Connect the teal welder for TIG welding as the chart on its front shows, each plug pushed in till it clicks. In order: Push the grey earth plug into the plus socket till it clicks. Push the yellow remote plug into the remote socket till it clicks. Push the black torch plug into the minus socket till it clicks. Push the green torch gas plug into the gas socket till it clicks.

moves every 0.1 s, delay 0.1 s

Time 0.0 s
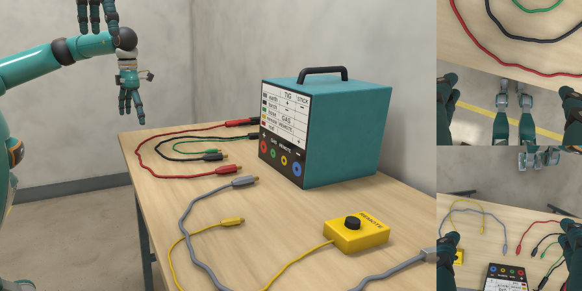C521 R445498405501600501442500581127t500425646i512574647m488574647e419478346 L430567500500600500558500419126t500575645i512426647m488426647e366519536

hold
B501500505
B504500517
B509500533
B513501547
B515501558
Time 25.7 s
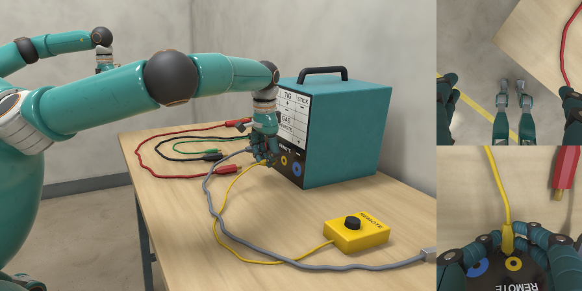C521 R533584453509599511459494591011t500483644i512511646m488512646e480518391 L399567541500600500586500448126t500575645i512426647m488426647e326519549

hold
R502501500
hold
hold
hold
R502500501501500499500
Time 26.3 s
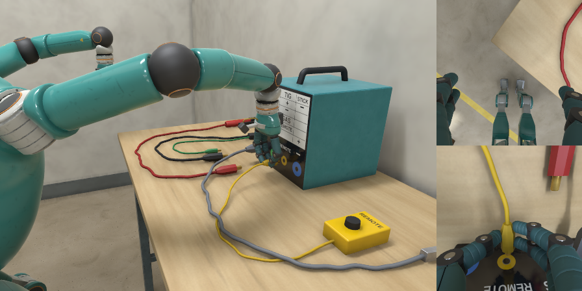C521 R535586455509599511459493591012t500483644i512511646m488512646e480517394 L399567541500600500586500448126t500575645i512426647m488426647e326519549

R504500501502500498500
R505500500502500497500
R505500501501500497500
R505500502
R505500502
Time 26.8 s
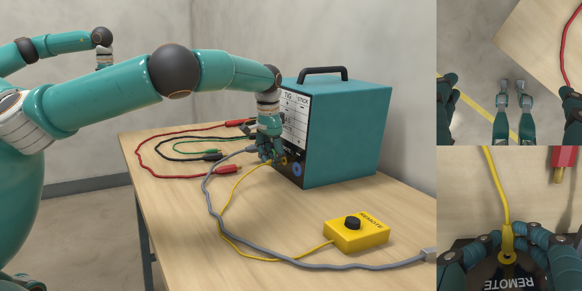C521 R537586456513598514458493591012t500483644i512511646m488512646e480517393 L399567541500600500586500448126t500575645i512426647m488426647e326519549

R505500501
R505500502
R505500503t500532481i500472484m500473486
R506500503t500536477i500469481m500470483
R507500504t500539473i500466478m500467480e501503505
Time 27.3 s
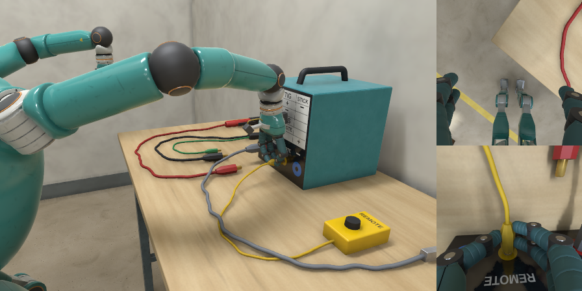C521 R539586456512598513458493591011t500483644i512511646m488512646e480517397 L399567541500600500586500448126t500575645i512426647m488426647e326519549

R507500504t500541471i500465477m500466479
R508500504
R509500505
R511501505
R509500505
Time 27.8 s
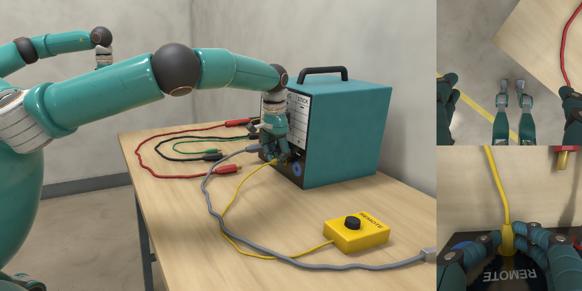C521 R541586457512599513458493591011t500483644i512511646m488511646e481518399 L399567541500600501586500448126t500575645i512426647m488426647e326519549

hold
hold
R507500504
R503500502
R498500501
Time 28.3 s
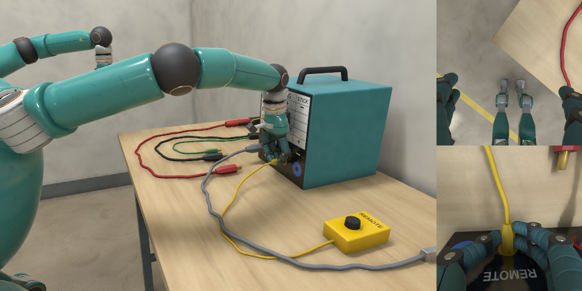C521 R541586457512598513458493591011t500483644i512511646m488511646e481518399 L399567541500600500586500448126t500575645i512426647m488426647e326519549

R497500501501500499500
hold
R498500501
hold
Rt500533480i500473485m500473486
R499500501t500512495i500490496m500490496
Rt500499500i500501500m500501500
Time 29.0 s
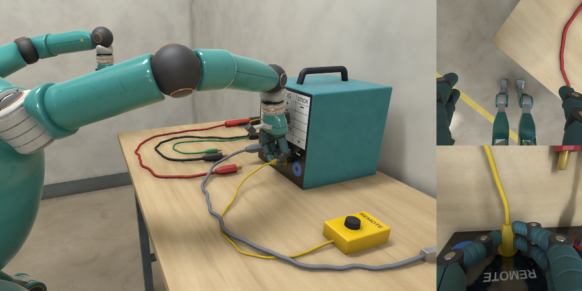C521 R541586457513598514458493591011t500483644i512511646m488511646e481518397 L399567541500600500586500448126t500575645i512426647m488426647e326519549

Rt500498500i500502500m500502500
R499499500t500498500i500503500m500503500
R499494500t500497500i500504500m500504500
R497486499t500496500i500508500m500507500
R491478500t500487501i500516500m500515501
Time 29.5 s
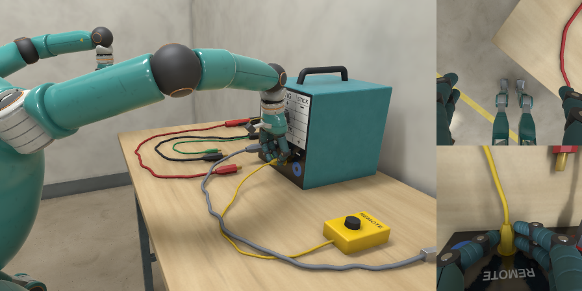C521 R540584457513598514458493591020t500478644i512515646m488515646e480517396 L399567541500600500586500448126t500575645i512426647m488426647e326519549

R482475504500502500500i500515500m500515501
R470485513499503500500t500493500i500511500
R461497520499504501500t500498500m500506500
R458502524499504501500
R457503524499504500500
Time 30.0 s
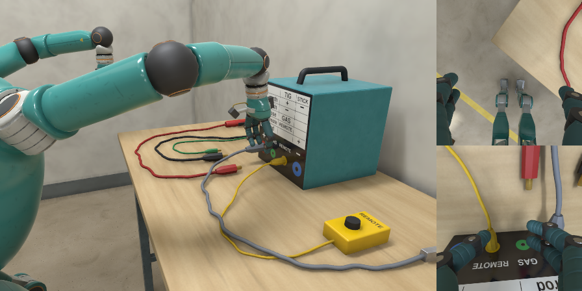C521 R525576463513598512463493593047t500467645i512531647m488531647e479516392 L399567541500600500586500448126t500575645i512426647m488426647e326519549

R456503524499504500500
R457503524499504501500
R457504524499504501500e499493516
R458504523499505501500
R461503521499505501500
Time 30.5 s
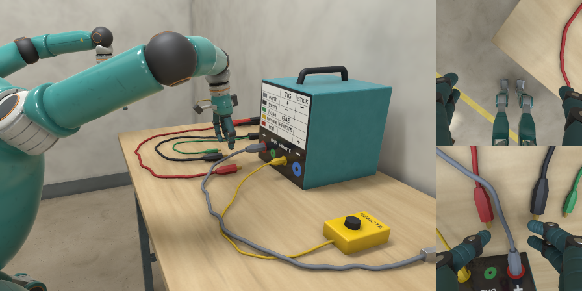C521 R501578476514599509470496595048t500467645i512532647m488532647e478511399 L399567541500600500586500448126t500575645i512426647m488426647e326519549

R466502519500504501500
R475502514500502501500
R485501508500501500500
R493500504
R498500501
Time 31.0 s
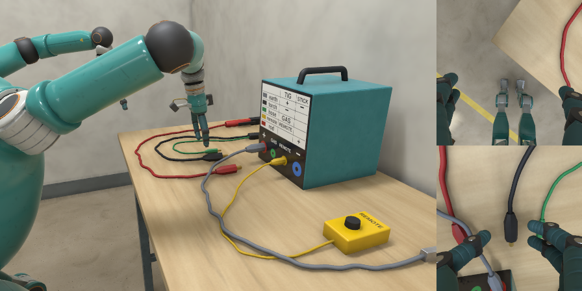C521 R487579483515599507475497597048t500467645i512532647m488532647e477508406 L399567541500600500586500448126t500575645i512426647m488426647e326519549

hold
hold
R505506501t500505500i500495500m500495500
R510514503
R514521504t500501500i500499500m500499500
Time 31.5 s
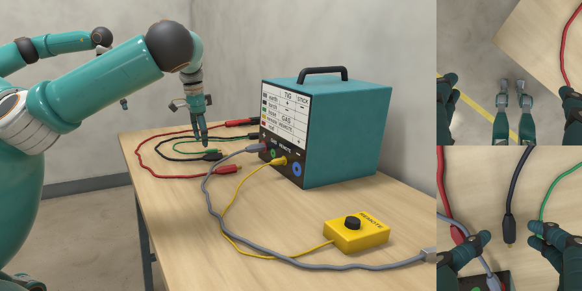C521 R488580484514599507475496597046t500468645i512531647m488531647e477508406 L399567541500600500586500448126t500575645i512426647m488426647e326519549

R516524504t500510498i500492498m500492498
R513522504t500501500i500499500m500499500
R508518503500501500500t500510497i500492498m500492498
R504514501t500497501i500502501m500501501
R503512501500500500500t500501501i500498501m500498501
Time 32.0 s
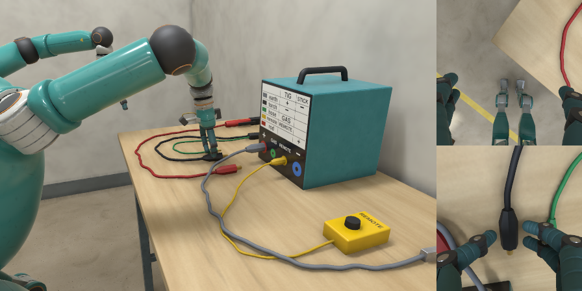C521 R495592486514599507476497597029t500478644i512523645m488523646e477510412 L399567541500600500586500448126t500575645i512426647m488426647e326519549

R502507501t500501502i500498501m500497501
R500503500i500496500
Rt500504500i500495500m500495500
Rt500505500i500495500m500495500
Rt500501500i500499500m500499500
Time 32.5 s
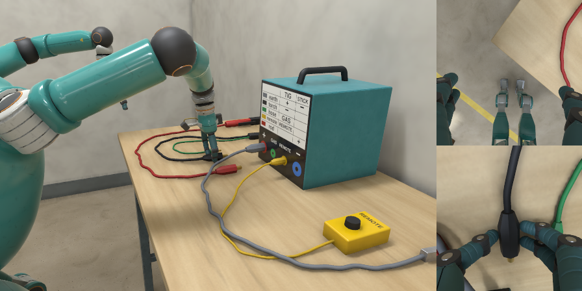C521 R496595486514599507476497597026t500478646i512521647m488521647e477511413 L399567541500600500586500448126t500575645i512426647m488426647e326519549

Rt500519492i500487495m500486495
Rt500535480i500474488m500473487
Rt500544469i500464481m500463480
hold
Rt500541472i500463481m500463480
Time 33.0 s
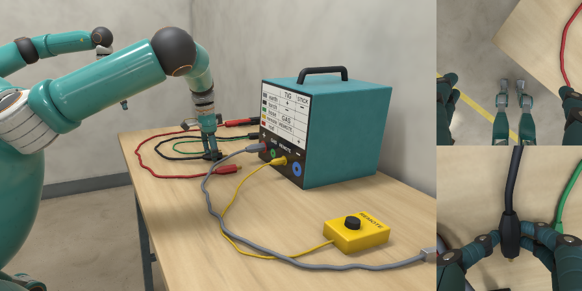C521 R495595486514599507476497597020t500483644i512520646m488520646e477511413 L399567541500600500586500448126t500575645i512426647m488426647e326519549

R500497500i500463480
R500490500
R500480500e500499493
R501468500500499500500e500498490
R505461495500498500500
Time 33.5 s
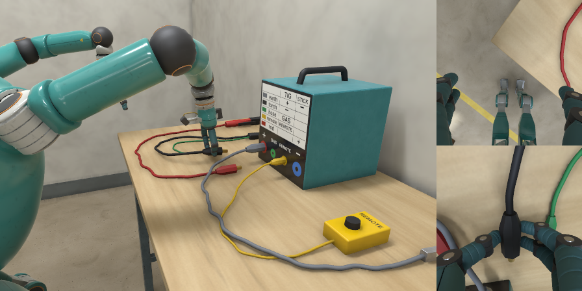C521 R496589486514599507476497597020t500483643i512520646m488520646e477510412 L399568541500600500586500448126t500575645i512426647m488426647e326519549

R514464485500498500500
R523474474500497500500
R530487466500496499500
R533497462500497499500
R534500461500497499500
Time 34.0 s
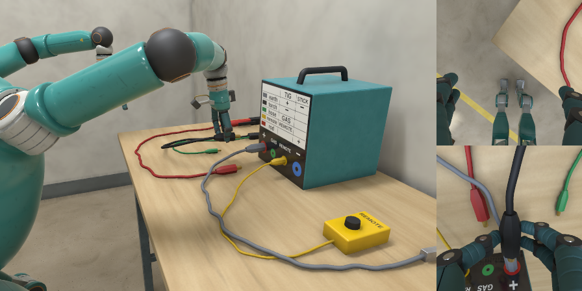C521 R507575474515599509470496595020t500483643i512520646m488520646e478511399 L399567541500600500586500448126t500575645i512426647m488426647e326519549

R534500461500496499500t500539474m500462479
R534500460500496499500
R533500461500497499500
R533500461499497500500
R532500463499497499500
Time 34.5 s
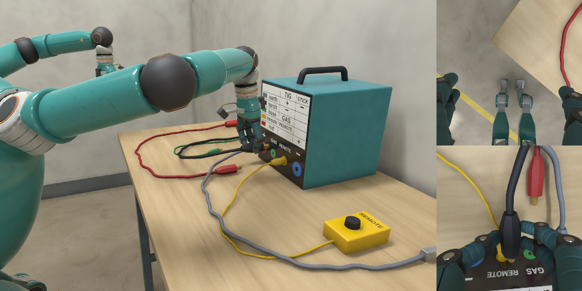C521 R525575452515598510464496593020t500483643i512520646m488520646e479521383 L399567541500600500586500448126t500575645i512426647m488426647e326519549

R528504468500497499500
R523509475500497499500
R516516485
R510520494
R505519499
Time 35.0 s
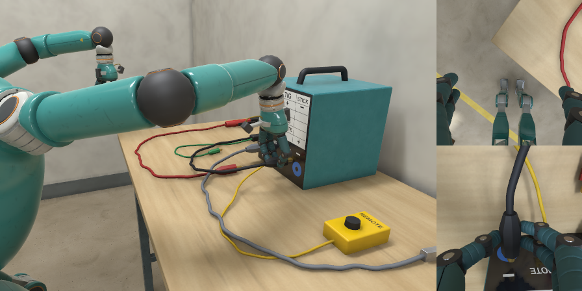C521 R538582439516598511459497591020t500483643i512520646m488519646e479526377 L399567541500600500586500448126t500575645i512426647m488426647e326519549

R502514500
Rt500539475i500462479
R500501500
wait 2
R500500500
R502501501
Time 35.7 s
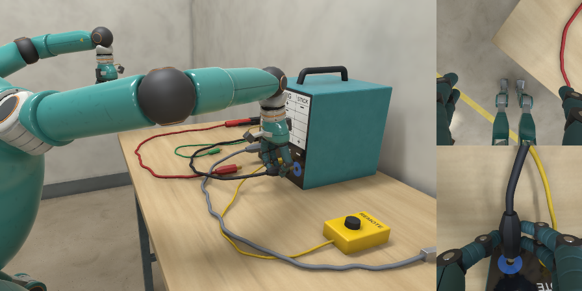C521 R539586439516598511460497591020t500483643i512520646m488519646e479525378 L399567541500600500586500448126t500575645i512426647m488426647e326519549

R504502502501500499500
R504502502
R504502501
R505501502500500499500
R505500502
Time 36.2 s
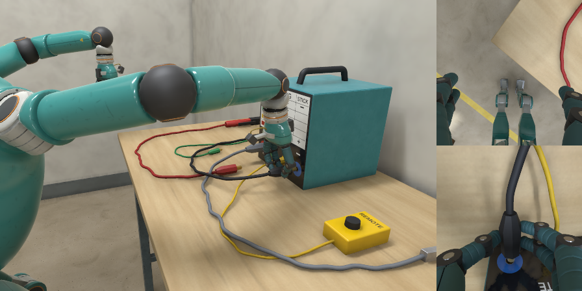C521 R541587440517598511460496591020t500483643i512520646m488519646e479524380 L399567541500600500586500448126t500575645i512426647m488426647e326519549

R505499502
R505500503
R505500503
R505499503
R506500504
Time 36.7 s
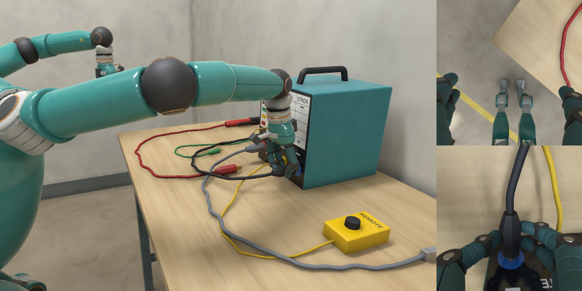C521 R543587441517598511460497592020t500483643i512520646m488519646e480522383 L399567541500600500586500448126t500575645i512426647m488426647e326519549

R506500504
R506500504
R507499504
R508499505
R509500505
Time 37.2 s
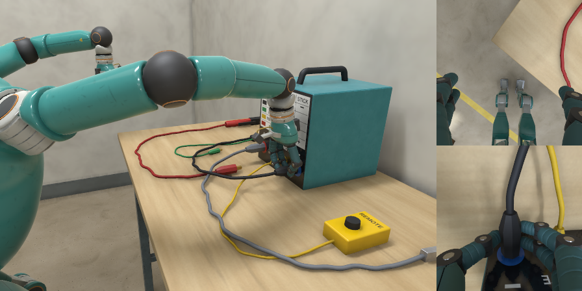C521 R545587441517598511460497592020t500483643i512520646m488519646e480520387 L398567541500600500586500448126t500575645i512426647m488426647e326519549

R509500505t500538476i500462478m500462478
R508500505t500541472i500464481m500464481
R508500505
hold
hold
R502499503501500499500
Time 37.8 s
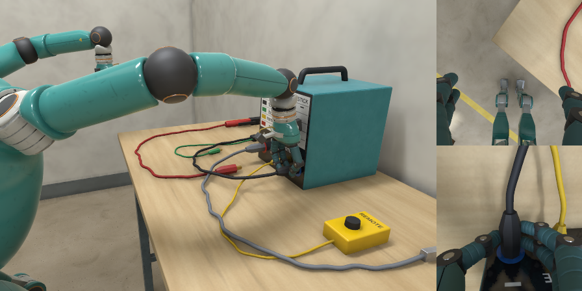C521 R546587442516598511460497592020t500483643i512520646m488519646e480519389 L398567541500600501586500448126t500575645i512426647m488426647e326519549

R498499501
R497499501
hold
hold
R499500502t500533481i500472487m500472487
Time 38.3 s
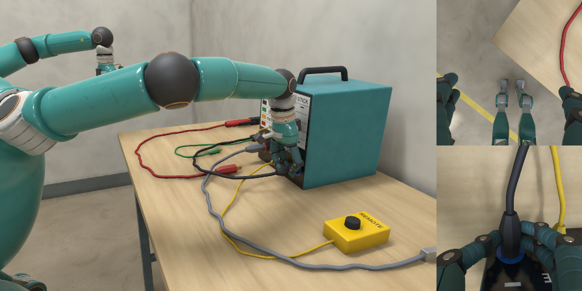C521 R546587442518598511460496592020t500483643i512520646m488519646e480520386 L399567541500600500586500448126t500575645i512426647m488426647e326519549

Rt500512495i500490497m500490497
Rt500499500i500501500m500501500
R499499501t500498500i500502500m500502500
R498493500t500498500i500503500m500503500
R496486500t500501500i500500499m500501500
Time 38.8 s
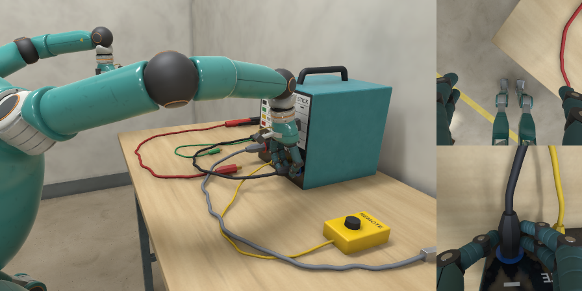C521 R546587442517598511460496592025t500479644i512522647m488521646e480520386 L399567541500600500586500448126t500575645i512426647m488426647e326519549

R491478503t500497500i500504500m500505500
R485476508500499501500t500495501
R476485518500498501500t500494501m500504500
R469496529500497501500t500496501i500502500
R466502534500497501500
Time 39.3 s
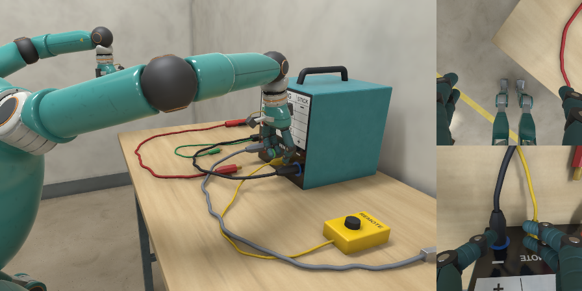C521 R537577447516598512458496591035t500474645i512526646m488526646e479521383 L399567541500600500586500448126t500575645i512426647m488426647e326519549

R465503534500497502500i500501500
R465503533500497502500t500499500e501491515
R466503534500497502500e500491517
R466504534500497502500
R466503534
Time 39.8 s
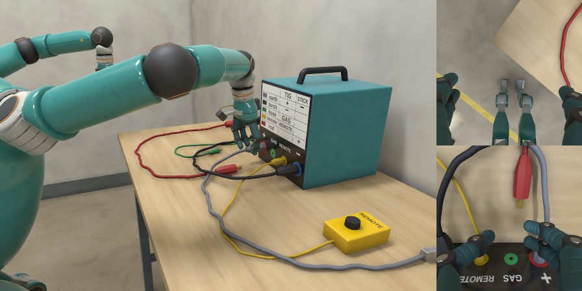C521 R518579466513598512453495588037t500472645i512527646m488527646e479515392 L399567541500600500586500448126t500575645i512426647m488426647e326519549

R466503534501497502500
R465503534501496502500
R465503533500496502500
R466503533500496502500
R469503531500497502500e495493527
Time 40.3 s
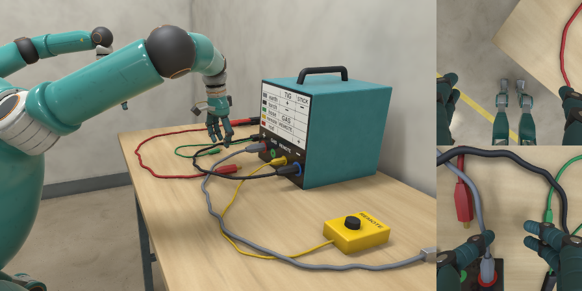C521 R498580484510599513448494585038t500472645i512527646m488527646e477508407 L399567541500600500586500448126t500575645i512426647m488426647e326519549

R474503526500498501500
R482502518500498501500
R488500512
R494500506
hold
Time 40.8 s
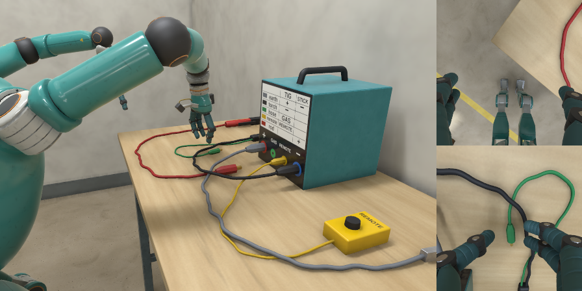C521 R487581495508599513445494583038t500472645i512527646m488527646e475506416 L399567541500600500586500448126t500575645i512426647m488426647e326519549

hold
hold
hold
R505505502501499500500t500504500i500495500m500495500
R510511504
R514518506500499500500t500504500
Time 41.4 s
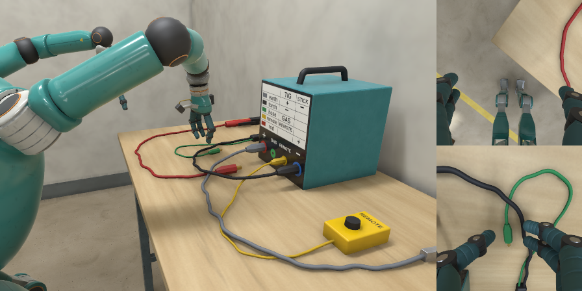C521 R489583496508599514445493583032t500475645i512523646m488524647e475507417 L399567541500600500586500448126t500575645i512426647m488426647e326519549

R515521507500498500500t500504499i500497499m500497499
R512519505t500514496i500490497m500490497
R507515504t500503499i500497499m500497499
R503513503t500509497i500492498m500492498
R502512501t500493503i500505502m500505502
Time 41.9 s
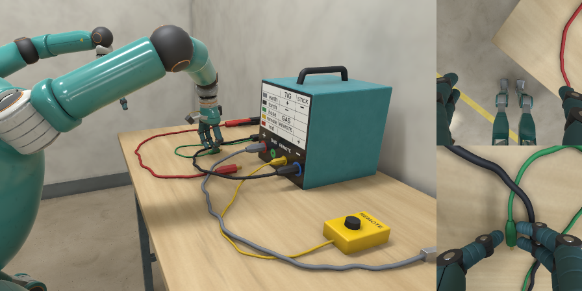C521 R495593499507599514443493582016t500484643i512516645m488516645e475510423 L399567541500600500586500448126t500575645i512426647m488426647e326519549

R503507499
R503502496
R502502497
R500503500t500499500
R499503501
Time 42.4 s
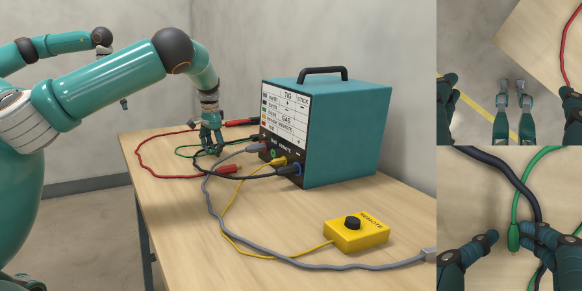C521 R496595498507599514443493582027t500477646i512521647m488521647e476511423 L399567541500600500586500448126t500575645i512426647m488426647e326519549

hold
hold
Rt500504500i500496500m500496500
Rt500505500i500495500m500495500
R500503500i500495500m500495500
Rt500505500i500495500m500495500
